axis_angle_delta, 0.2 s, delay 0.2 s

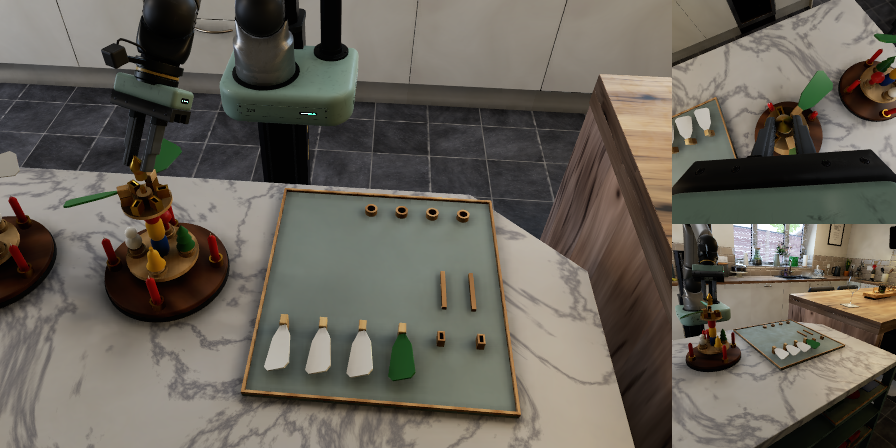R 638 -73 1117, 57 -21 -79, -35 -94 0, 22. Base. Camera 1302 287 1699, -69 -6 -72, -9 100 0

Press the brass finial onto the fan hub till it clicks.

position: 0.4 -0.3 -0.5; rotation: -0.36 -0.23 -0.90 1.0; gripper: 0.0
base: 0.0 0.0 0.0
